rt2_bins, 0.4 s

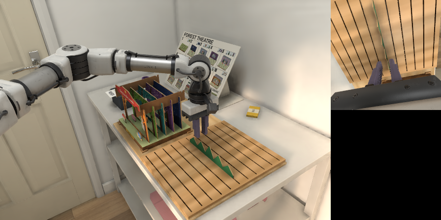R 810 48 100, 0 -1 -100, -100 -1 0, 20. Base. Camera 408 -507 591, 39 77 -50, 86 -50 -9

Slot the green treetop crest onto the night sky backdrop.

0 128 121 128 128 128 128 209 128 128 128
